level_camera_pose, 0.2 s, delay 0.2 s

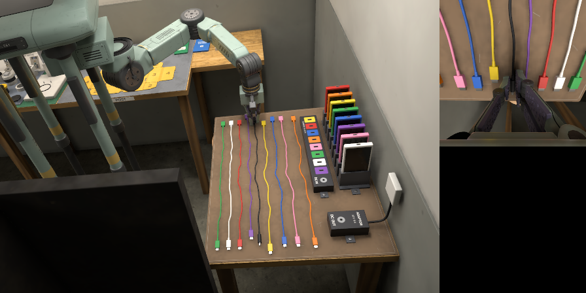R 4 884 1137, 0 100 7, -100 -1 2, 10. Base. Camera 1665, -10 66 75, 99 15 0
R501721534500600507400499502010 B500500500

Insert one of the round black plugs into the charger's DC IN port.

R501721534500600507400499502020
